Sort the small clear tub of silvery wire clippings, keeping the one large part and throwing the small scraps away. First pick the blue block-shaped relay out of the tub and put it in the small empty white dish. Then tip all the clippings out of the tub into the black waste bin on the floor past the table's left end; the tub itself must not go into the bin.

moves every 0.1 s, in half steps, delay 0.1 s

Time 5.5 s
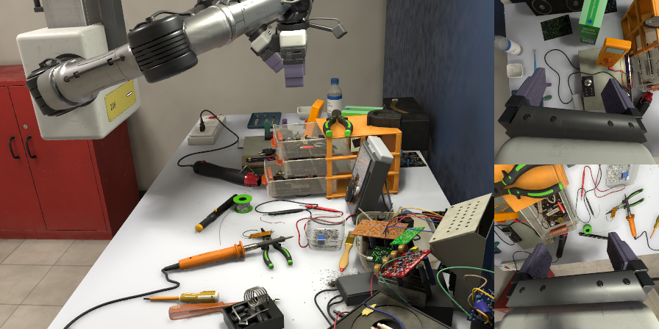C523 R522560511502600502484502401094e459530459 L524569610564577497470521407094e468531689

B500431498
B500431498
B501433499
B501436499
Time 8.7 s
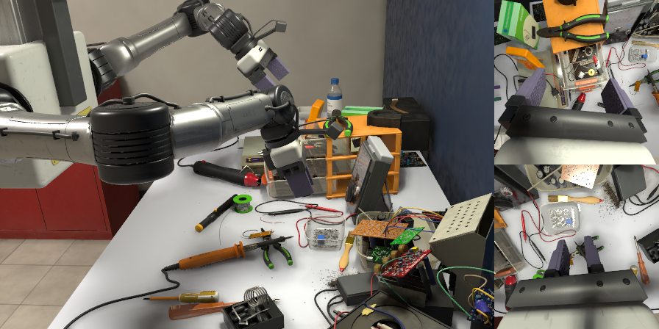C523 R521606461534594496486501401027e457551398 L515569540564577496469521407094e460531620

R513554507497498490500e509522513
R510534503499500492500
R506516503
hold
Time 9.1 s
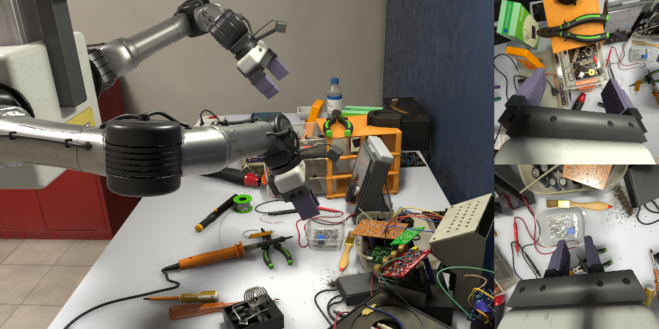C523 R524618463541591495487500401027e459557401 L515569541564577496469521407094e460531620

R500500500
hold
R500502500
R510512503498500498500
R521522508498502498500
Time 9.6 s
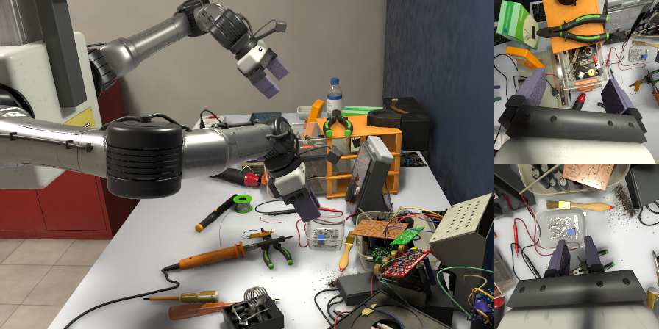C523 R524619463542591495487500401027e459557401 L515569540564577496469521407094e460531620

R529534511498504496500
R533540512498504496500
R525542509
R514540503500502498500
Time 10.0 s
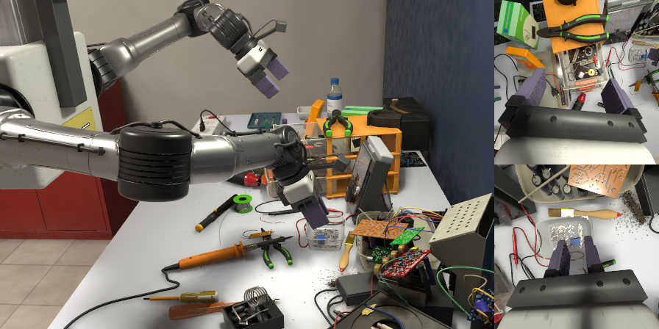C523 R530626465544590493485499401027e462562406 L515569540564577496469521407094e460531620

R508532499
R504526498
R504520498
R502518500
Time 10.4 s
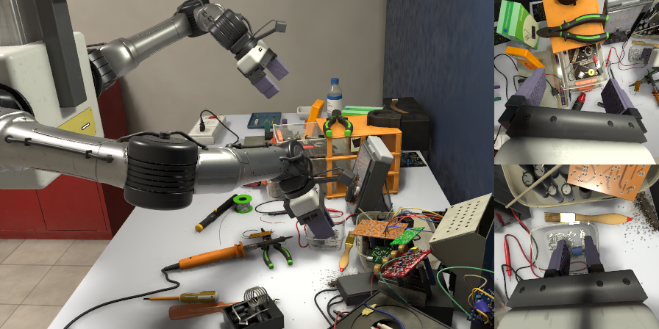C523 R532633466544589492484500401027e462566409 L515569540564577496469521407094e460531620

hold
R500504500
R500500500500500500494
hold
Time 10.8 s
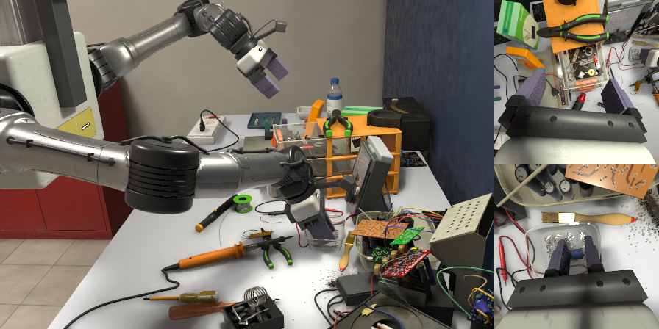C523 R532635466545589493484500401027e462568409 L515569540564577496469521407094e460531620

hold
hold
R500500498500500500494
hold
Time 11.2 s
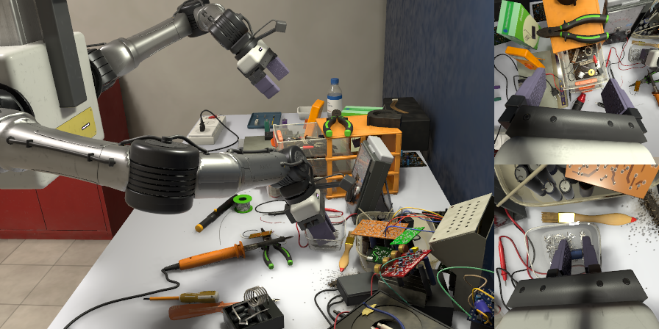C523 R532635466545589493484500401022e462568410 L515569540564577496469521407094e460531620

R500500500500500500494
hold
hold
hold
R498482500
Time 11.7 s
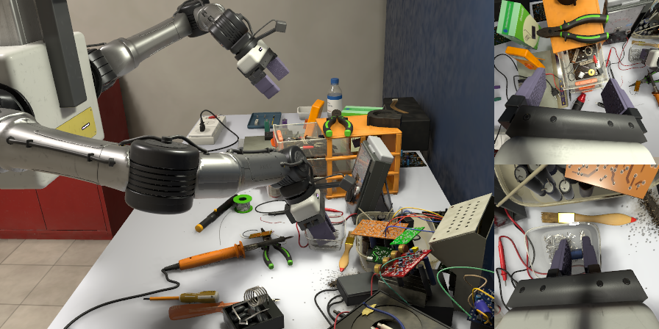C523 R532635466545589493484500401021e462568409 L515569540564577496469521407094e460531620

R496464500
R494448499500498498500
R490438499 L500500496500500500496
R486420497500496496500e493448475 L500506482
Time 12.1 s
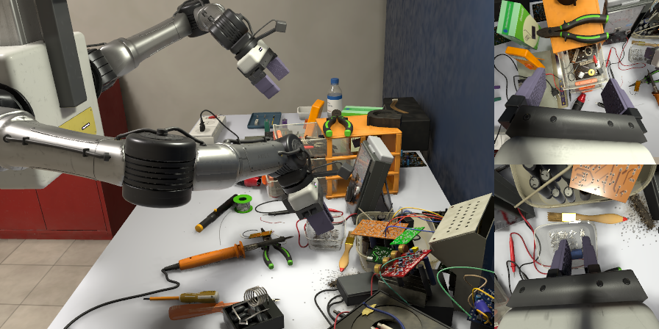C523 R531627466545589493485500401021e462564408 L515569540564577496469521407094e460531620

R485408494498494496500e489438473 L502512462500498500487
R485400492498494496500 L503520436
R483400490500494496500 L503528414500498500485
R478400484501494494500 L502532402500498500500
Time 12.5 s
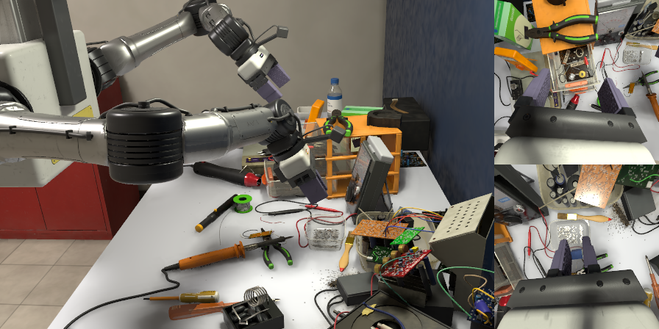C523 R528607465549587494489500401021e460553402 L515572530564577497470521407077e465530613

R473404473501494494500 L503532396500496500489
R466416458499494494500 L503532396
R462426444499494494500 L503532396500498500489
R457444431501492494500 L503532396500498500500e536506393
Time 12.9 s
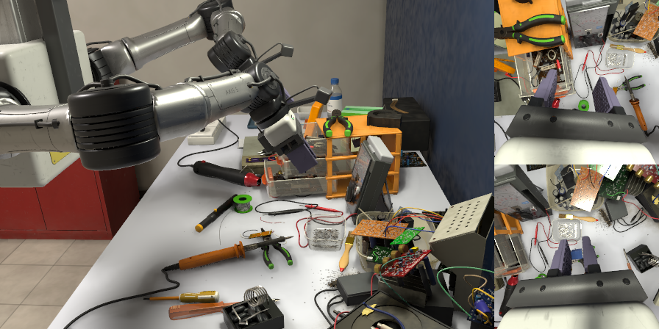C523 R521587458553585496493500400021e454542393 L516579509564577498472521406057e477531592

R454458421501492494500e432480422 L501534396500498500489
R453470415501494494500 L501532398500496500500
R453476411501494494500 L503532398500496500489
R453480411499494494500 L505534398
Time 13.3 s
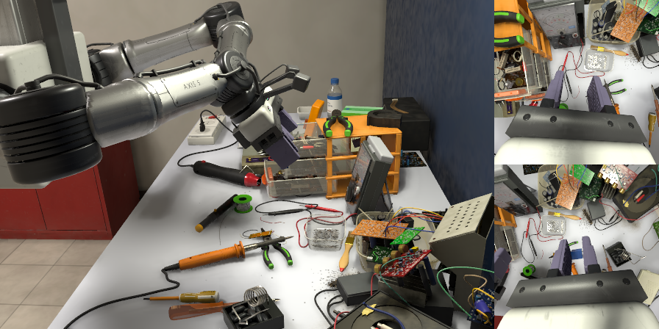C523 R511579441557582500499501400021e439538377 L516586486563577500475521406037e483533569

R453480413499494494500 L504542402498498498493
R456480419500494496500 L505552414
R462482426500496496500 L508564428500498500500
R472488445500498496500 L513574449500498500500
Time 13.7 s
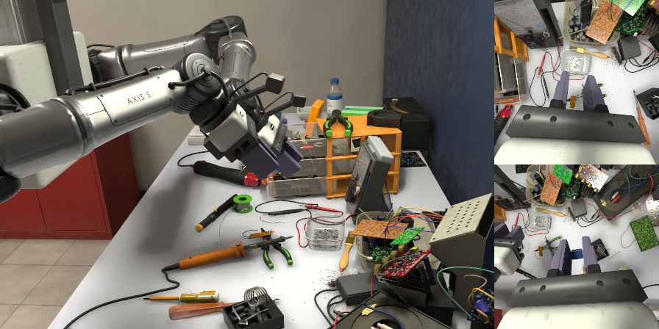C523 R501574423561580502503500400021e421541363 L517596466564577501477521405026e485540548

R482492466500498498500 L516582467500498500500
R491496487 L516584480500498500500e496548463
R498498496 L516580486500498500500
L511562489
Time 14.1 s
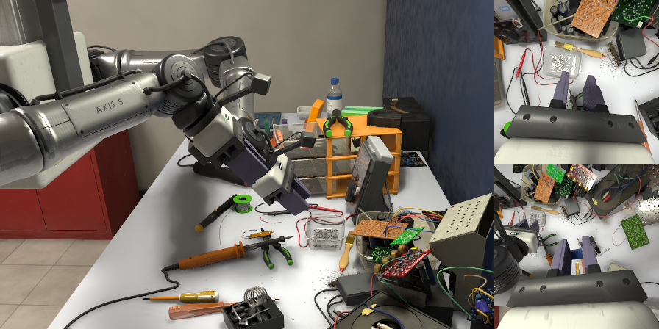C523 R497573417562579503504500400021e411542358 L520613459563577503478521405026e484551536

L507542493
L504522498
hold
hold
